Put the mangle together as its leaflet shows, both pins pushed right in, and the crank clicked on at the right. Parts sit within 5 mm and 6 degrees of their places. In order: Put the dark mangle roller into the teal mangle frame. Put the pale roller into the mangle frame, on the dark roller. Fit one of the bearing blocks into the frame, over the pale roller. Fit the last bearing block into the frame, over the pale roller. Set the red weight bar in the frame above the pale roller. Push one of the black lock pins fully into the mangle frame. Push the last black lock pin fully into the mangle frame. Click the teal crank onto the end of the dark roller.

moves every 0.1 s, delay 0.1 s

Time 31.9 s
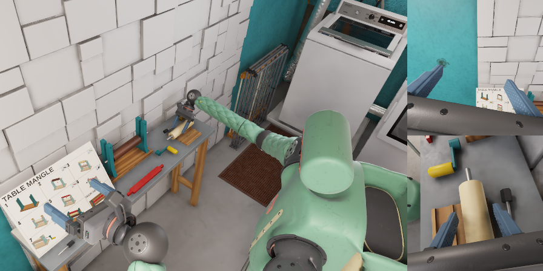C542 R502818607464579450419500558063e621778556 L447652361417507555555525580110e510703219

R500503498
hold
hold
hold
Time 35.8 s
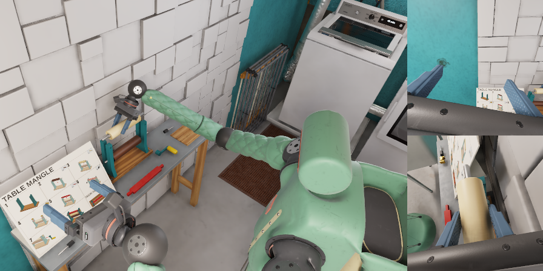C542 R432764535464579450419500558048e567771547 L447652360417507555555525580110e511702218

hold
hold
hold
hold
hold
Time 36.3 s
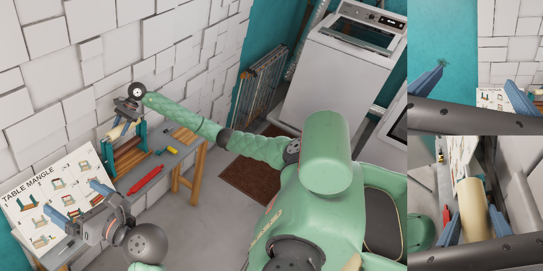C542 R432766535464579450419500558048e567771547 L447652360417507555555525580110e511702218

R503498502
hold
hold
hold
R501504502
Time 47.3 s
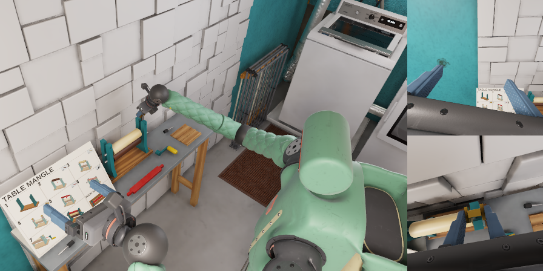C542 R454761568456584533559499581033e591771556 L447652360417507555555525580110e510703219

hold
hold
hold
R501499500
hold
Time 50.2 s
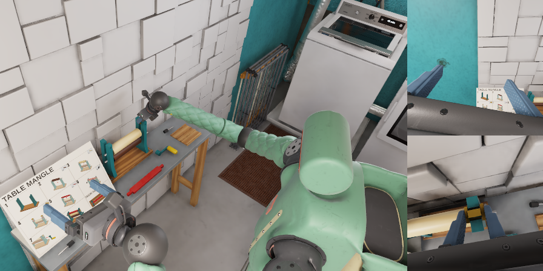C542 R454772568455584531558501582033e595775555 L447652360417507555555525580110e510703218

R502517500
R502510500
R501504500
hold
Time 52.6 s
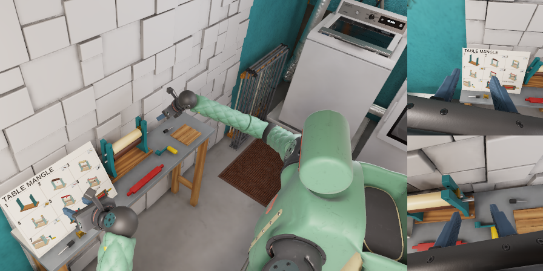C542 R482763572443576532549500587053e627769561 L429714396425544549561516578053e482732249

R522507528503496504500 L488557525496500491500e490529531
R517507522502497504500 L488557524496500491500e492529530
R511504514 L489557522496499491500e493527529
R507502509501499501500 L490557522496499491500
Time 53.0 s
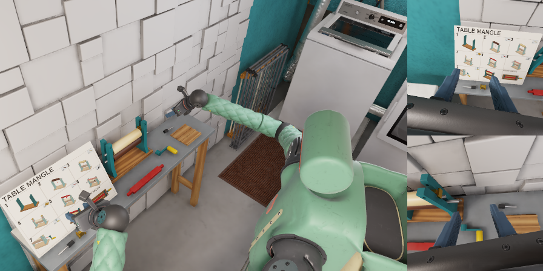C542 R490767583437572530544501590053e644766561 L424739407432557546562513577053e478743261

R504500504 L491557522496499491500
L492556521497500491500
L492556520497500491500
L492557519496499491500e498523529
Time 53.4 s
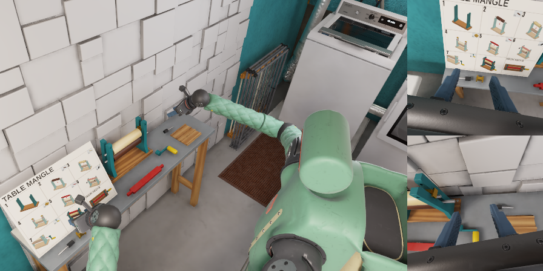C542 R492767586437571530543500590053e647766561 L420764417440568542563508577053e476753271

L492557521496499491500e498524532
L491557521497500491500e498522532
L492553518497500491500e498519529
L493549516497499492500
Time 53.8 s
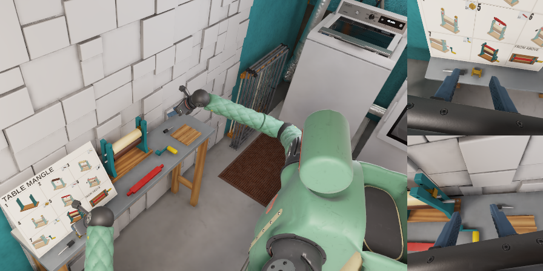C542 R492767586437571530543500590053e647766561 L415789426450578538564504577053e476762283

L495538513498499494500
L497531511498500495500
R501498498 L497520506499500497500
L498511504499500498500
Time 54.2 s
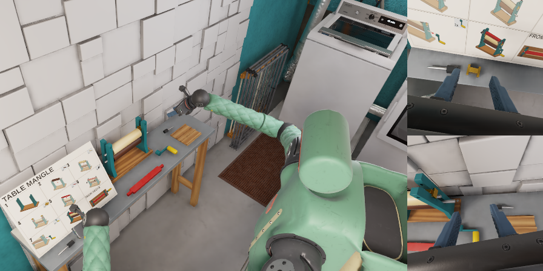C542 R491767585437571530543500590053e647766561 L413805432457583535563501577053e475767291

L500505501
hold
hold
hold
hold
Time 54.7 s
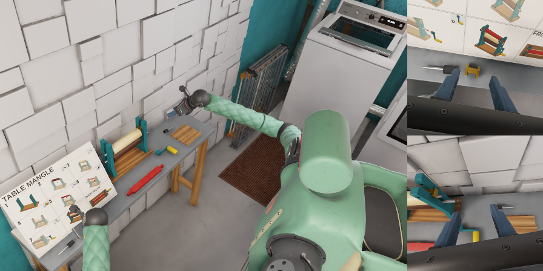C542 R491767585437571530543500590053e647766561 L413808433458584534563500578053e475768294

hold
R501498498 L500497498
hold
R501498498 L501498498
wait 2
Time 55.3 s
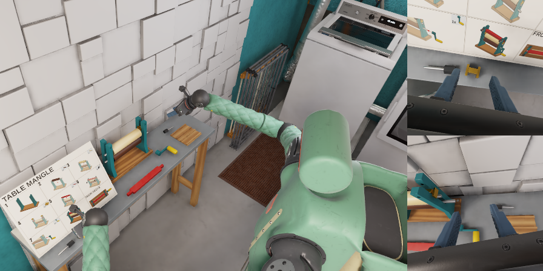C542 R491767585437571530543500590053e647766561 L413807432458584534563500578053e475768293

L498507500501501500500
L495516501
L494522502
L494522503
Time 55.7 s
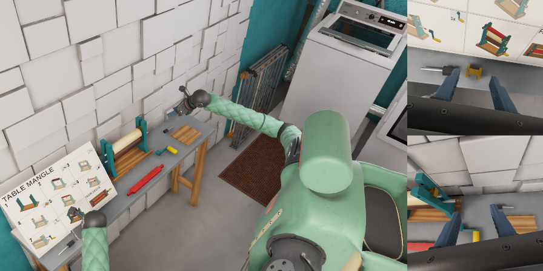C542 R491767585437571530543500590053e647766561 L411812433458584535564500577053e476769294

L495521503
L496517503
L498510502
L499506501
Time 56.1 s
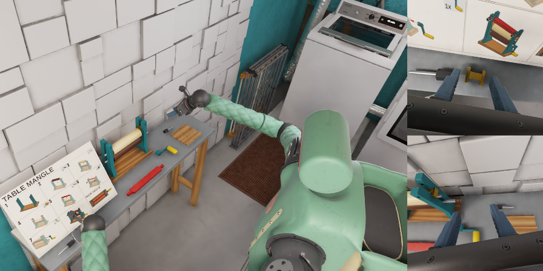C542 R491767585437571530543500590053e647766561 L409821435458584535564500577053e477772296

hold
L500500499
hold
hold
L501498499500501500460
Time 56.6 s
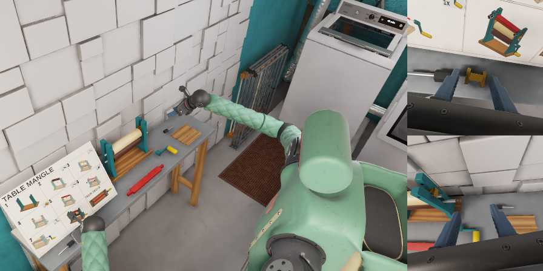C542 R491767585437571530543500590053e647766561 L408822435458584535564500577053e477773297

L501498499500501500460
L501498499500500500460
L501499499500500500490
L501497499500500500490
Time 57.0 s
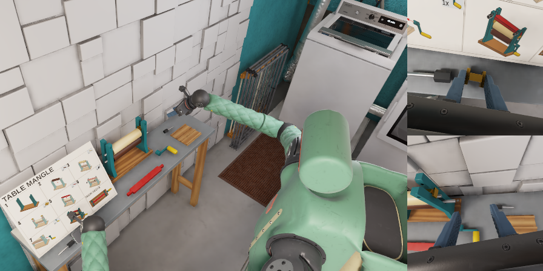C542 R491767585437571530543500590053e647766561 L409822435458584535564500577033e477772297

L500487499500500500490e499500504
L500475500
L501469502
L502469505
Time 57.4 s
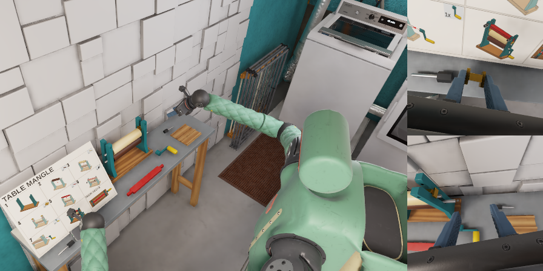C542 R491767585437571530543500590053e647766561 L409816435458584535564500576033e476771297

L503468514501499500500
L504465524
L506461534500499500500
L508458540
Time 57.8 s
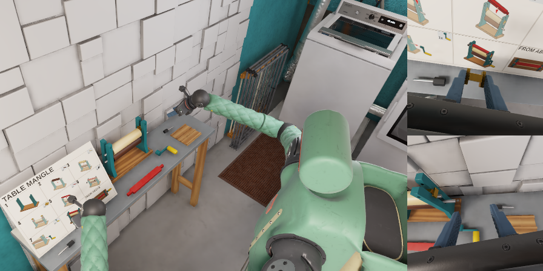C542 R491767585437571531543500590053e647766561 L410803443458584535564499577033e472768302

L508458545500499500500
L508459547e488491553
L508463546500499501500
L509464547500498501500
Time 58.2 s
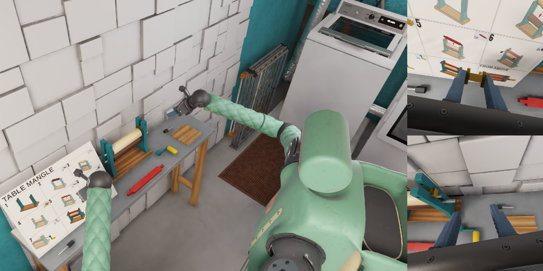C542 R491767585437571530543500590053e647766561 L413786463458584534563500578033e466763320

L508465547
L509465549501499500500
L509467550
L510468551500499500500
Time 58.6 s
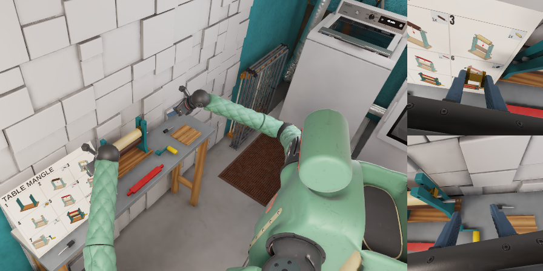C542 R491767585437571531543500590053e647766561 L415772484457584534561500579033e462756341

L509471550
L510472551501499501500
L509478547501499501500e509485556
L508484542
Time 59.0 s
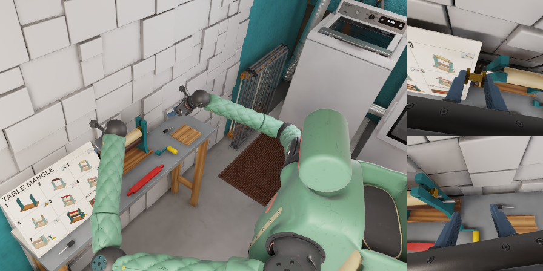C542 R491767585437571531543500590053e647766561 L419761506456584533560500580033e461747364

L506491533500499500500
L505496525
L503503514
L502508507
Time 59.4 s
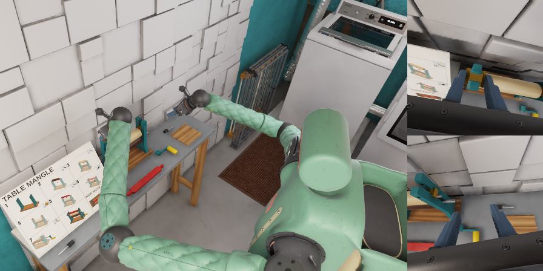C542 R491767585437571530543500590053e647766561 L421759520456584532559500581033e465743380

L501509502
L501507500
hold
hold
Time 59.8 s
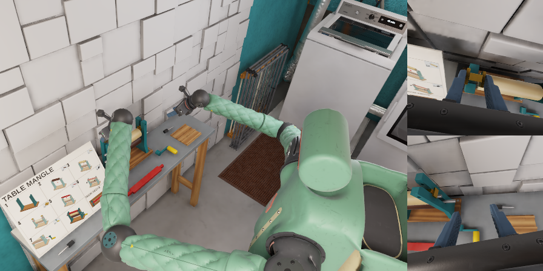C542 R491767585437571531543500590053e647766561 L421763522456584532559500581033e466744381

hold
L501498498
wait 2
L500502498501499500500
L499505498
L500506498
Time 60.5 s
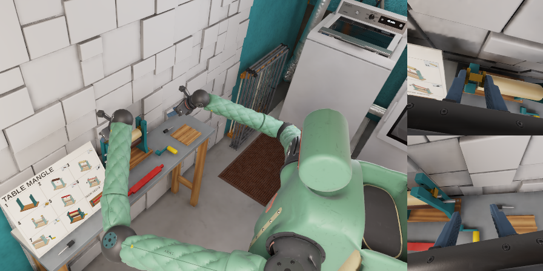C542 R491767585437571530543500590053e647766561 L421764521456584532559500581033e466745381

L501504498
L500502497
L499500496
L499501497
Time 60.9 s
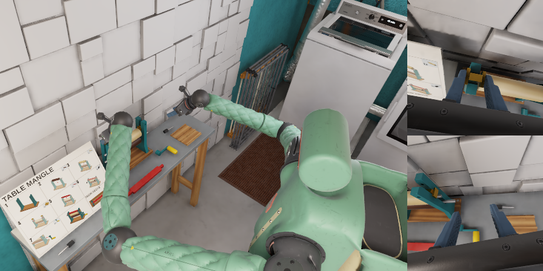C542 R491767585437571530543500590053e647766561 L421766521456584532558500581033e466746381

L500500498
L501500499
hold
hold
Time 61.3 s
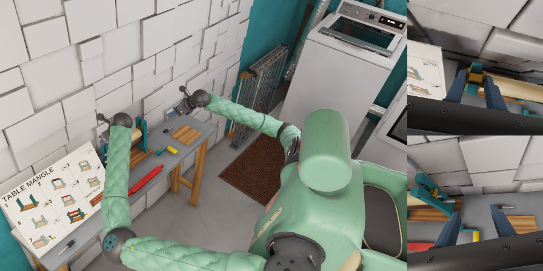C542 R491767585437571530543500590053e647766561 L420767521456584532558499581033e467746380

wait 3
L501497498
hold
L501497498
hold
hold
L501508499
L501518499
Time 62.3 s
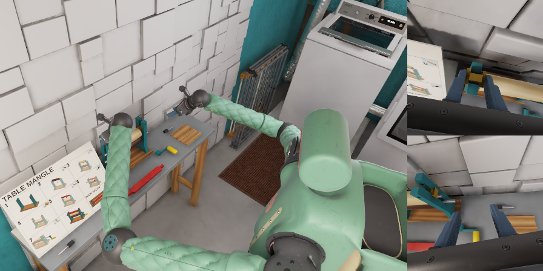C542 R491767585437571530543500590053e647766561 L421767521456584532558499581033e467746380

L501525499
L501522499
L502518499
L501510499
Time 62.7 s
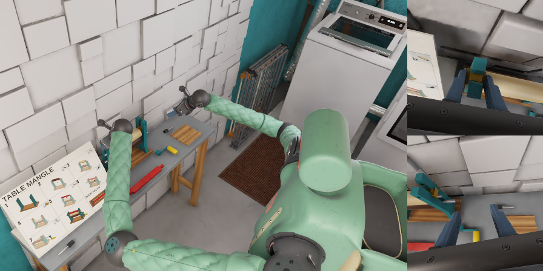C542 R491767585437571530543500590053e647766561 L421777521456584532558500581033e468750380

L501503498
hold
L501498498
hold
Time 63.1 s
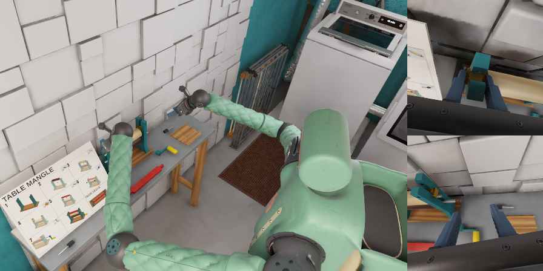C542 R491767585437571530543500590053e647766561 L421780521456584532558500581033e469752379

R500499497 L501498499500500500520
R497503489500495501500 L501498499
R493509479500488501500 L501496498
R488516467501482500500 L505489495
R484522458501477500500 L510481491
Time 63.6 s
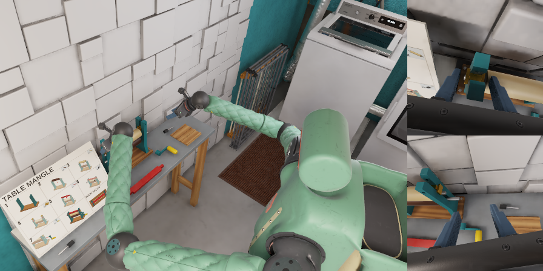C542 R490769581434571525536500593053e647766561 L421780521456584532558500581053e469752380

R482525452500473500500 L513475489
R483525452500472500500 L513473489
R483525452500472501500 L509476489
R483525450500472501500e477512497 L503481486501501501500
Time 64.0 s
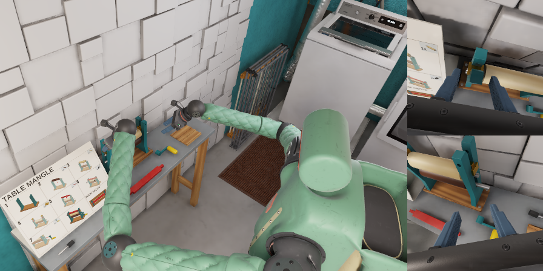C542 R483780563430571501501499600053e645766561 L425771517456583532558500581053e467750376

R483525451500472500500e472516495 L497484478502503503500
R484525451500472500500e468517494 L492484468503505505500
R485525451499472500500e466520491 L488490457505506505500e492510456
R486525452499473500500 L486497451506507506500e495516447
